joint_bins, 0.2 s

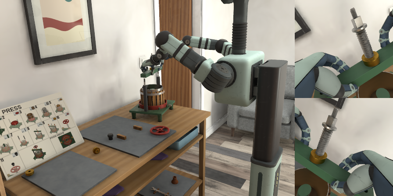R joints 105 45 88 77 44 -10 -57, 659 -173 300, 9 46 -88, 95 22 22, 31, tips 12 19 105, 19 63 105, 4 61 105, -8 37 47. L joints 123 4 64 82 52 16 10, 635 -53 299, 29 -36 -89, -95 -23 -22, 31, tips 12 -16 105, 20 -60 105, 5 -59 105, -9 -36 46. Torso joints 822. Base. Camera -359 1255 643, 58 -76 -30, -80 -60 -5

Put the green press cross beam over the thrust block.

127 127 128 125 127 126 127 50 128 128 128 128 128 128 128 128 128 128 128 128 127 126 128 124 129 127 129 50 128 128 128 128 128 128 128 128 128 128 128 128 128 128 128 128
